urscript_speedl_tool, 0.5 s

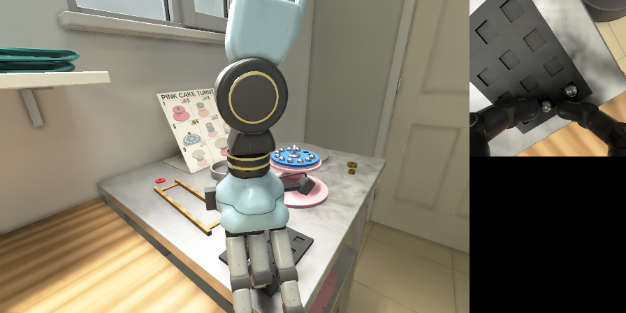R 15 301 279, 0 100 0, 15 0 -99, 19, tips 0 -22 158, 30 123 159, 0 20 160, -30 119 162. Base. Camera 315, -2 35 93, 100 4 0

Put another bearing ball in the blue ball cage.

speedl(in_tool([0.000, 0.000, 0.000, 0.00, 0.00, 0.00]), a=5)
rq_move(246)
set_thumb([0.000, 0.013, 0.000])
set_index([0.000, 0.000, 0.000])
set_middle([0.000, -0.016, 0.000])
set_ring([0.000, 0.000, 0.000])
set_base([0.000, 0.000, 0.000])
